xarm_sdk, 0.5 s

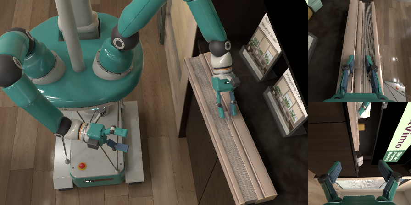R 462 181 957, 33 95 0, 0 0 100, 96. L 384 535 969, 70 10 -71, 14 -99 0, 30. Camera 1011 189 2004, -55 8 -83, 10 99 2
right.set_servo_cartesian([462.0, 180.7, 957.3, 90.2, 0.2, 161.0])
right.set_gripper_position(850)
left.set_servo_cartesian([383.6, 535.1, 969.2, 179.9, -44.9, 8.0])
left.set_gripper_position(264)

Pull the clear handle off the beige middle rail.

right.set_servo_cartesian([462.1, 180.7, 957.3, 90.2, 0.2, 161.0])
left.set_servo_cartesian([384.0, 535.0, 967.9, 179.8, -44.9, 8.1])
left.set_gripper_position(0)
